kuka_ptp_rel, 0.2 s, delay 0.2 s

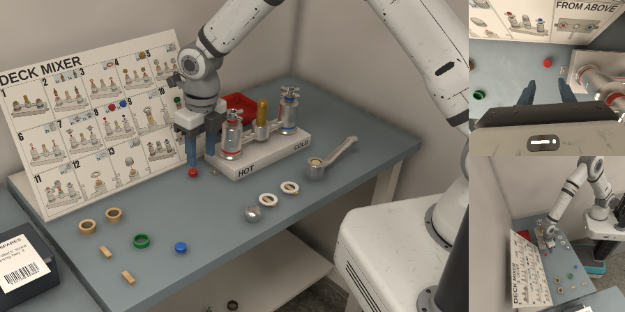R joints -42 42 100 0 39 11, 468 372 74, -1 -1 -100, 52 -85 0, 46. Torso joints 521. Camera -453 610 725, 78 -27 -57, -29 -95 4

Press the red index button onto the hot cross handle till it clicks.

PTP_REL {A1 0.09, A2 0.91, A3 -0.79, A4 -0.27, A5 -0.46, A6 1.70}
